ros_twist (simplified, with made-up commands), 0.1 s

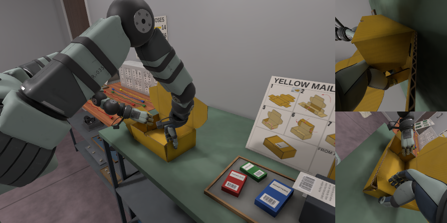R 494 -101 909, -5 -12 -99, 31 94 -13, 45, tips 13 12 105, 17 70 105, 4 68 105, -10 70 102. L 556 120 896, 81 8 -58, -15 99 -8, 0, tips 8 -33 104, 21 -41 104, 5 -38 53, -8 -36 47. Base. Camera 109 -563 1317, 57 71 -41, 76 -65 -6

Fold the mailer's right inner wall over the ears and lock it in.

right_twist: {linear: {x: 0.062, y: -0.030, z: -0.030}, angular: {x: 0.04, y: -0.31, z: 0.49}}
right_gripper: {position: 0.035}
right_thumb: {thumb_x: 0.000, thumb_y: 0.000, thumb_z: 0.000}
right_index: {index_x: 0.000, index_y: 0.000, index_z: 0.000}
right_middle: {middle_x: 0.000, middle_y: 0.000, middle_z: 0.000}
right_ring: {ring_x: 0.000, ring_y: 0.000, ring_z: 0.000}
left_twist: {linear: {x: -0.002, y: 0.003, z: 0.002}, angular: {x: 0.00, y: 0.00, z: 0.00}}
left_gripper: {position: 0.001}
left_thumb: {thumb_x: 0.013, thumb_y: 0.001, thumb_z: 0.001}
left_index: {index_x: 0.000, index_y: 0.000, index_z: 0.000}
left_middle: {middle_x: 0.000, middle_y: 0.000, middle_z: 0.000}
left_ring: {ring_x: 0.000, ring_y: 0.000, ring_z: 0.000}
cmd_vel: {linear: {x: 0.000, y: 0.000}, angular: {z: 0.00}}
